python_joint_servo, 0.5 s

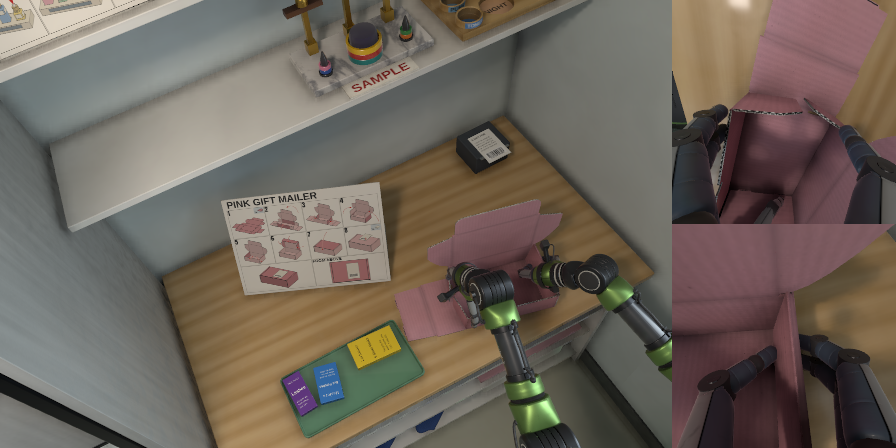R joints -11 15 91 23 -61 96, 699 -111 30, 60 -20 -77, -24 -97 7, 13, tips 0 -15 143, 12 16 145, -12 16 144. L joints -11 26 89 -8 -70 -170, 690 119 75, 9 0 -100, 100 0 9, 122, tips 0 71 144, 12 -68 147, -12 -68 147. Torso joints 537. Base. Camera 181 512 1411, 55 -13 -83, -42 -90 -14
right.servo_j([-0.184, 0.268, 1.591, 0.409, -1.072, 1.668])
right.gripper.move(0.013)
right.move_thumb(0.000, -0.015, 0.143)
right.move_index(0.012, 0.016, 0.145)
right.move_middle(-0.012, 0.016, 0.144)
left.servo_j([-0.193, 0.462, 1.549, -0.140, -1.229, -2.959])
left.gripper.move(0.122)
left.move_thumb(0.000, 0.071, 0.144)
left.move_index(0.012, -0.068, 0.147)
left.move_middle(-0.012, -0.068, 0.147)
torso.move(0.537)
base.move(0.000, 0.000, 0.000)

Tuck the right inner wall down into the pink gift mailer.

right.servo_j([-0.179, 0.268, 1.593, 0.413, -1.084, 1.660])
right.gripper.move(0.000)
right.move_thumb(0.000, 0.006, 0.133)
right.move_index(0.012, -0.006, 0.136)
right.move_middle(-0.012, -0.002, 0.138)
left.servo_j([-0.191, 0.470, 1.529, -0.138, -1.238, -2.959])
left.gripper.move(0.106)
left.move_thumb(0.000, 0.067, 0.145)
left.move_middle(-0.012, -0.066, 0.147)
